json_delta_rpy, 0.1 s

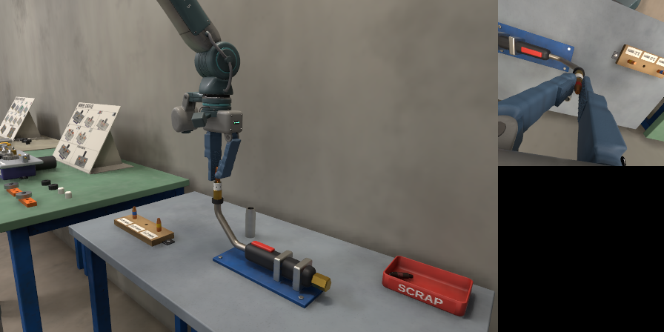R 581 -84 185, -1 0 -100, -6 100 0, 10. Camera 130 -625 369, 70 68 -22, 70 -71 2

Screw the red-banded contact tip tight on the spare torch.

{"arm": {"position": {"x": 1.3, "y": 0.2, "z": -0.1}, "rotation": {"roll": -0.3, "pitch": -0.1, "yaw": -12.9}, "grip": 0.00}}
